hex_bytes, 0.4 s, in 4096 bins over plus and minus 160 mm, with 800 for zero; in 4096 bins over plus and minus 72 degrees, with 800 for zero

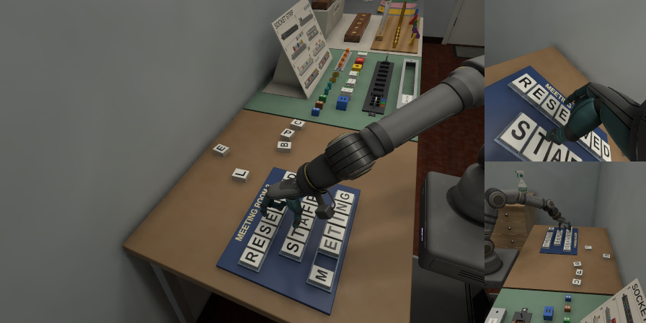R 49 497 389, -4 100 -6, -88 0 47, 39, tips 13 4 104, 12 75 106, 5 37 63. Base. Camera 556, -4 65 76, 100 6 0

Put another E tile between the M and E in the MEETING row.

4CCC157AF7F1949844A3C8007F98037FE7E480180E804800800800800
